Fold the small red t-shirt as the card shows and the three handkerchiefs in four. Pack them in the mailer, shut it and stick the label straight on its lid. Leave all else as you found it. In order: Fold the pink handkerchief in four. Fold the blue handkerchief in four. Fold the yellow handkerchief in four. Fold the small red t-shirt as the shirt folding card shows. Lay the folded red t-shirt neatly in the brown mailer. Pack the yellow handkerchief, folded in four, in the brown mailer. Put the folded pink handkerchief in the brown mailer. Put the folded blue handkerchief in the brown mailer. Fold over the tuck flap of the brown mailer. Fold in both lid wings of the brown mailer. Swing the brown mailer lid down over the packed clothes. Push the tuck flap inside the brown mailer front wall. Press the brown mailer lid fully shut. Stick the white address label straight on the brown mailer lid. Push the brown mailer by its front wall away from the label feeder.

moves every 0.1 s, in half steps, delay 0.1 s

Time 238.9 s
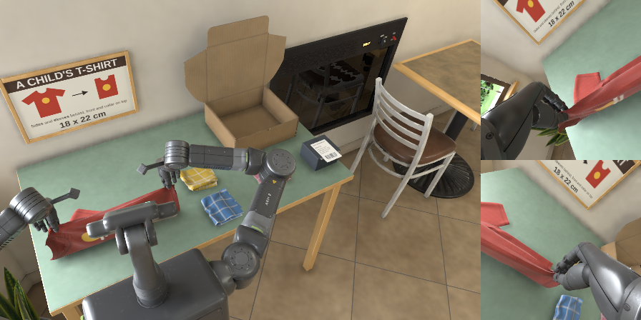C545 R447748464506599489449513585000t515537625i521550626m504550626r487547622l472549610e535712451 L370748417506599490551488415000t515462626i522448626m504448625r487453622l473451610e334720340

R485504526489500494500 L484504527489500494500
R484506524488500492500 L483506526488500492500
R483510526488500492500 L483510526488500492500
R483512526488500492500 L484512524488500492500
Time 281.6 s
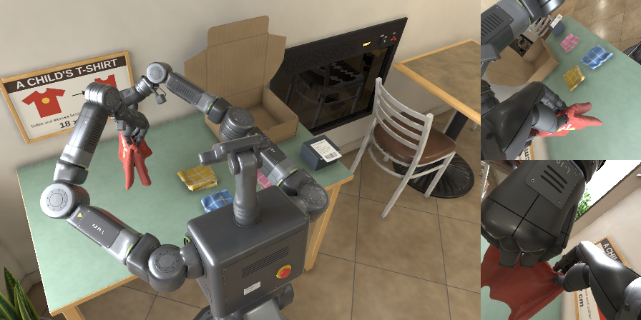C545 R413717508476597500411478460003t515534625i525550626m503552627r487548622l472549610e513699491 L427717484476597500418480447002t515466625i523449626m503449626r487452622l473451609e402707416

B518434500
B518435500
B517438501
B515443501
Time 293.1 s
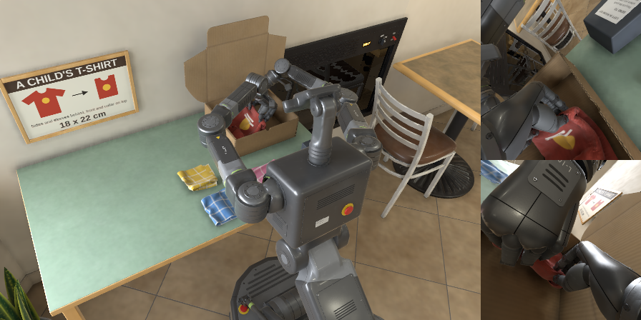C545 R520767599476597500411478459002t515534625i525550626m503553627r487548622l472549610e611731563 L535766575476597499418479447002t515466625i523449626m503449626r487452622l473451609e484721499

R507502502502500496500 L507504502503500497500e505496503
R508504501 L507504502e507494502
R507504502503500497500 L507502502503500497500e505498503
R507504502503500497500 L508506501502500496500e504502502
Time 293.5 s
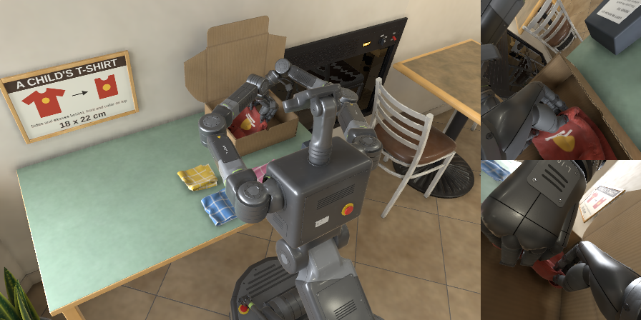C545 R522768600478597501411480459002t515534625i525550626m503553627r487548622l472549610e611731563 L537768576478598501417482447002t515466625i523449626m503449626r487452622l473451609e484720500

R507504502502500496500 L507504502502500496500
R507504502 L507502502
R507504502503500497500 L508506501503500497500
R507504502503500497500 L507506502
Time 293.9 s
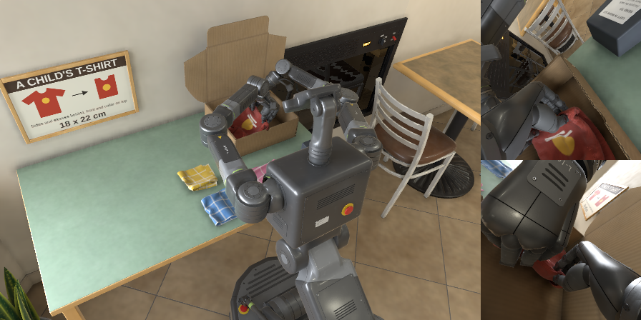C545 R524770602480598502410482459002t515534625i525550626m503553627r487548622l472549610e612731563 L538769577480598502417484447002t515466625i523449626m503449626r487452622l473451609e485721500

R508504501503500497500 L506504500503500497500
R508504501502500496500 L506504500502500496500
R507504502 L506504500502500496500
R506504500502500496500 L507504502
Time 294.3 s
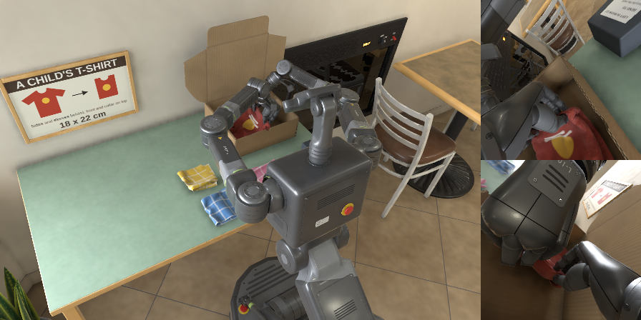C545 R526771602482598503410485459002t515534625i525550626m503552627r487548622l472549610e612731563 L540771578483598503417487446002t515466625i523449626m503449626r487452622l473451609e486723500

R506506500 L507504502503500497500
R507504502503500497500 L508506501
R507506502503500497500 L506506500503500497500
R507504502 L506504500502500496500
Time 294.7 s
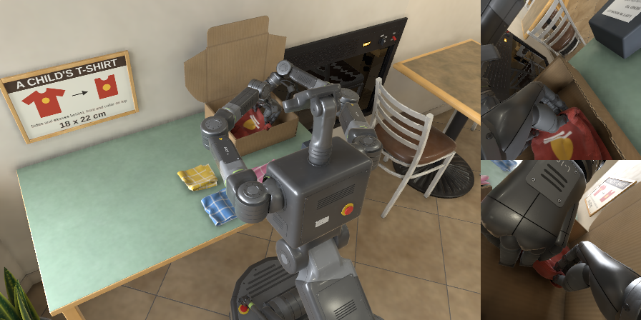C545 R527773603484599505410487459002t515534625i525550626m503552627r487548622l472549610e613731563 L542773579484599505416489446002t515466625i523449626m503449626r487452622l473451609e486724500

R507506502502500496500 L506504500
R507504502 L507504502503500497500
R506504500503500497500 L507506502503500497500
R507504502503500497500 L506506500
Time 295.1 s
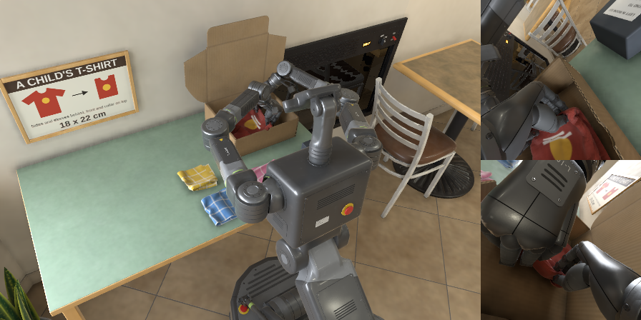C545 R529774604486599506410490458002t515534625i525550626m503552627r487548622l472549610e613731563 L543774580486599506416492446002t515466625i523449626m503449626r487452622l473451609e487726501

R506506500 L506504500502500496500
R506506500502500496500 L506504500
R506506500 L506506500503500497500
R506504500503500497500 L508506501503500497500
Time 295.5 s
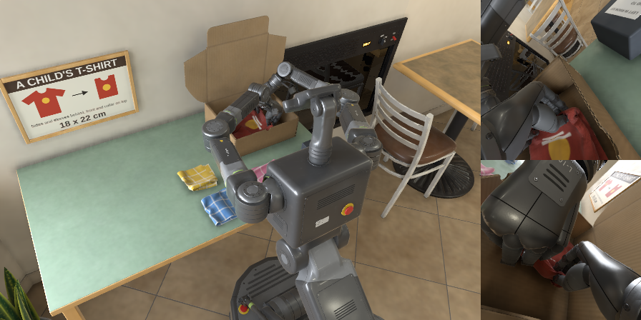C545 R530776605488599507409492458002t515534625i525550626m503552627r487547622l472549610e613731563 L544776581488599507416494446002t515465625i523449626m503449626r487452622l473451609e487728501

R507506502503500497500 L508506501
R507504502503500497500 L506506500502500496500
R506506500502500496500 L506506500
R506506500 L503504500503500497500
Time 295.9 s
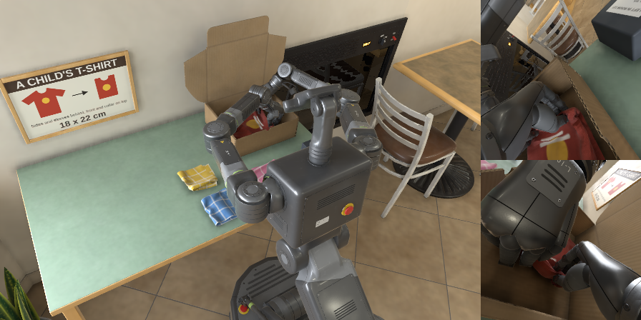C545 R532778606490599508409495458002t515534625i525550626m503552627r487547622l472549610e613732563 L546778582491599508416496446002t515465625i523449626m503449626r487452622l473451609e488729501

L503502500
hold
hold
hold
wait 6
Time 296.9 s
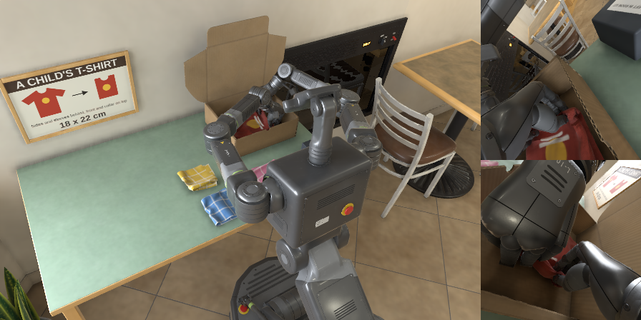C545 R532779606491599508409495458002t515534625i525550626m503552627r487547622l472549610e613732563 L547778582491599509416497446002t515465625i523449626m503449626r487452622l473451609e488730501

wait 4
Rt502523492i495488495m501493496r500501500l500501500 Lt502479493i497511496m501507497r500499500l499499500
Rt501512495i496498498m501501498r500508501l499508500 Lt501490496i498502498m501498498r500492501l499495500
Rt500498499i497511500m501510499r500513501l499515501 Lt501503499i499489501m501489500r500487501l498482501
Rt501491499i499511499m501513499r500515500l500516500 Lt501508500i499484500m501486499r500487500l500481500
Rt501490500i499515499m501513499r501509499 Lt501509500i500483500m500487499r501487500
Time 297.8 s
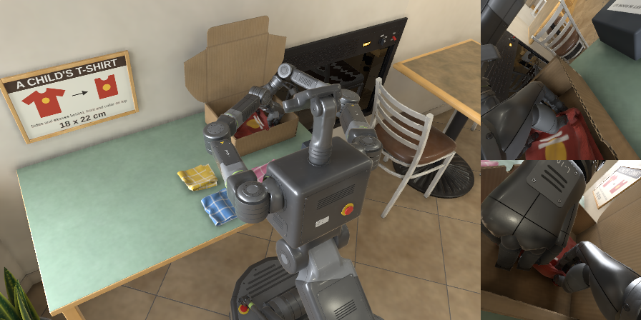C545 R532779606491599508409495458013t515532624i521559625m504561625r487560622l471562610e613732563 L547778582491599509416497446013t515468624i521441628m504439626r487440622l471436610e488730501

Rm500507500r500508499l501506499 Li500490498m500493499r501492499l501494499
Rt500498500i500505500l501504499 Lt500502500i500496498m500498500
Li500500499
Rm500499500
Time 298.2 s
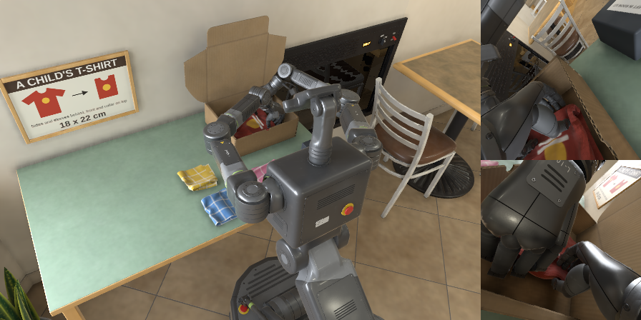C545 R532779606491599508409495458027t515526624i521568625m504568625r487567621l473569609e613732563 L547778582491599509416497446027t515474624i521432625m504432625r488432621l472430609e488730501

hold
hold
R500490497m500501500r500501500l500501500e497490500 L500488497r500499500l501499500
R500480497t500499500i500501500r500502500l500502500 L500480497t500501500i500499500m500499500
R500472497 L502474499r500499500
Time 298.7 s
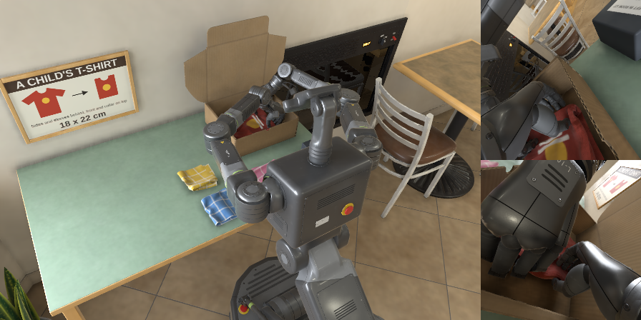C545 R532777607491599509409495458027t515526624i521568625m504568625r487568621l473570609e614730563 L547777582491599509416497446027t515474624i521432625m504432625r488432621l473430609e488729501

R499474496t500498500i500501500m500502500 L502474499t500502500i500498500m500498500r500498500l500498500
R499470496r500501500 L500468497i500499500
R500464494t500498500i500502500r500501500l500502500 L500466497500498500500t500502500i500499500m500498500r500498500
R500460494500504500500t500499500m500501500 L497462497499496498500m500499500l500499500e500476500
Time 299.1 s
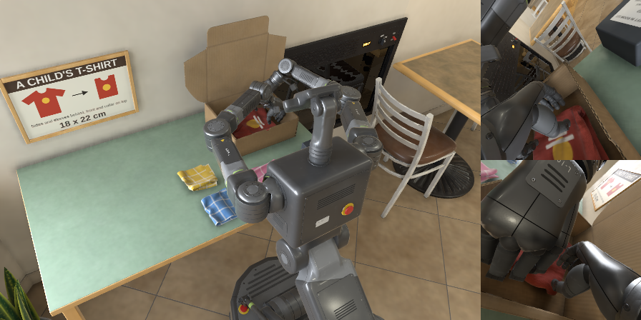C545 R532771606491599508409495458031t515524624i521569625m504570625r487570621l473572609e614728563 L547771582491599509416497446030t515476624i521431625m504430625r488430621l473428609e489726501

R500456494500508500500t500499500m500501500r500502500 L496456495500494497500i500498500m500499500r500499500l500499500
R502450493499512498500t500499500 L492450491500488497500t500501500i500499500l500499500
R502446490499516498500t500498500i500501500m500502500l500501500 L487444485502484496500t500502500i500498500m500499500r500499500l500498500
R504442489499518498500m500501500e516466500 L480440477502482496500m500499500e466458485
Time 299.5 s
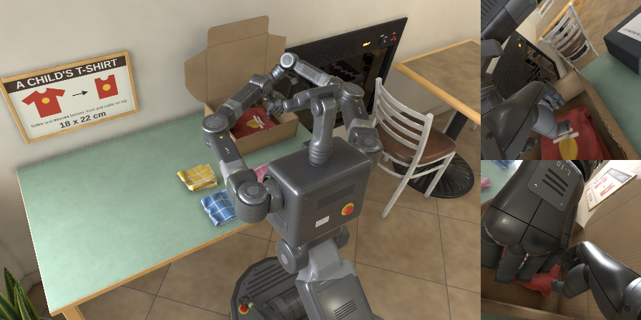C545 R533761605492599509406496466033t515523624i521571625m504571625r487572621l472573609e617723564 L545761581493599508420499439033t515477624i521429625m504429625r488429621l473427609e485720500

R505442488497518497500t500498500i500502500m500502500r500501500l500502500 L474442473500482494500t500502500m500498500r500498500l500498500e462454480
R507446486497520497500m500501500 L471448470500482494500i500499500
R507454483497520497500m500501500r500501500 L470454468499480496500
R507462483499524498500 L468462469499476496500
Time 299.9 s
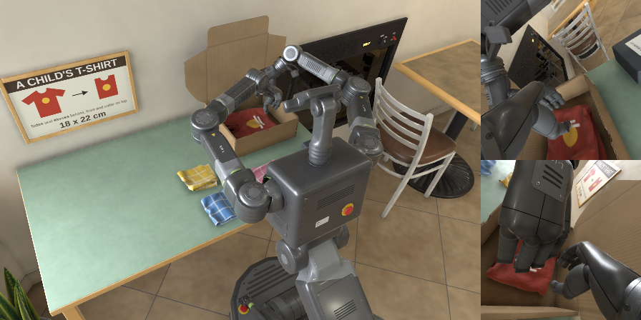C545 R534750603495600507402497480037t515521624i521573625m504573625r487573621l472575609e621717563 L540750575495600508430502429036t515479624i521428625m504427625r488427621l473425609e476711495

R510468484497532500500t500499500i500501500m500501500r500501500l500501500 L465468469497470497500t500501500i500499500m500499500r500499500l500499500
R513474481496534498500 L464474468496468495500
R514474480496532498500t500499500r500501500 L461474465496468495500i500499500l500499500
R519476479497532500500 L457478463497468497500
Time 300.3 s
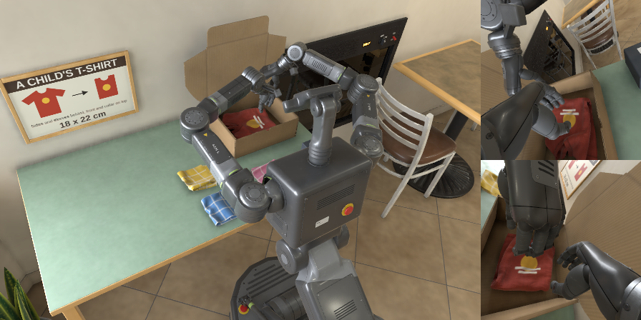C545 R537745599498600506400498504038t515520624i521574625m504574625r487574621l472576609e628713562 L532744569497600505448502415038t515480624i521427625m504426625r488426621l472424609e468706488

R520478477496532501500t500499500i500501500m500501500r500501500l500501500 L456478464497468497500t500501500i500499500m500499500r500499500l500499500e470470465
R522480476496530501500 L454482463496470498500
R520484477496528498500 L454482463497472497500
R521488479496526498500e528484489 L454488463497474497500
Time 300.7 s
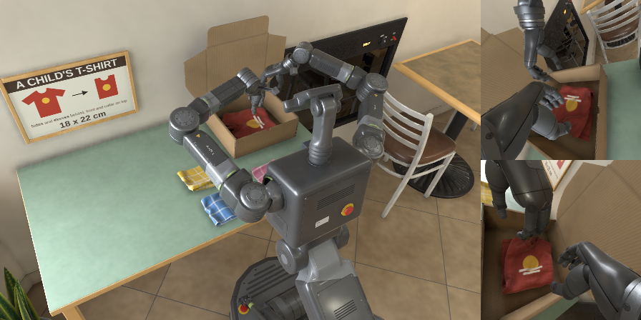C545 R542741595499600503403498526040t515520624i521574625m504574625r487575622l472577609e635710560 L523741561498600502469502405039t514480624i521426625m504426625r488425621l472423609e461700480

R521488479497524500500t500499500r500501500l500501500 L456490464497474497500t501501500l500499500
R521490479497522500500 L458492467499476498500
R519494479497520500500 L462494469497480500500
R517496483497518500500 L464496471497482500500
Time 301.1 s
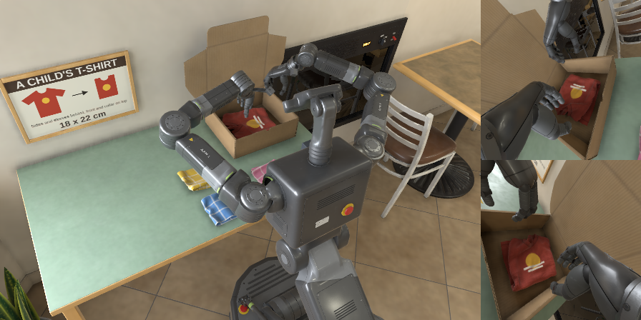C545 R546739591499600501409499542040t514519624i521574625m504574625r487575622l472577609e641708557 L514739555499600501486501401040t515481624i521426625m504426625r488425621l472423609e456699473

R514498485499516498500 L469496474499486498500
R508498491499510498500 L481496485499492498500
R502496493
hold
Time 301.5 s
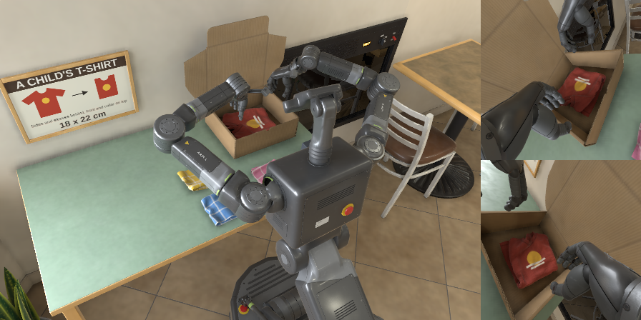C545 R548739589500600500413500549041t514519624i521574625m504574625r487575622l472577609e643708557 L509739551500600500493500400040t515481624i521426625m504426625r488425621l472423609e453698469

hold
L495502515504496502500r500501500l500502500
L489506533508492501500t500495500i500502500m500502500r500504500l500504500e508502512
L485512547510488499500t500498500r500502500l500502500
